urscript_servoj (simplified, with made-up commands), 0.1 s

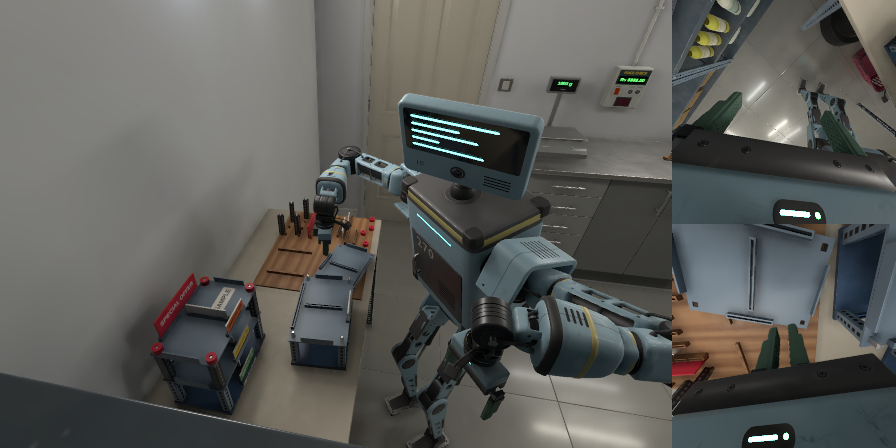R joints 106 74 -101 129 -95 83 -101, 343 -331 159, 0 1 -100, 41 91 1, 14. L joints 25 109 3 131 114 -89 40, 286 391 317, 0 0 -100, 0 -100 0, 110. Torso joints 494. Base. Camera 694 672 1032, -30 -76 -58, -93 37 0
right: servoj([1.8459, 1.2959, -1.7552, 2.2521, -1.6512, 1.4458, -1.7581])
right: rq_move(223)
left: servoj([0.4352, 1.9045, 0.0506, 2.2908, 1.9873, -1.5451, 0.6913])
left: rq_move(0)
set_torso([0.494])
set_base([0.000, 0.000, 0.0000])

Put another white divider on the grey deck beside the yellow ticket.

right: servoj([1.8070, 1.4670, -1.7547, 2.2537, -1.6856, 1.4304, -1.6004])
left: servoj([0.4341, 1.9056, 0.0513, 2.2913, 1.9870, -1.5451, 0.6918])
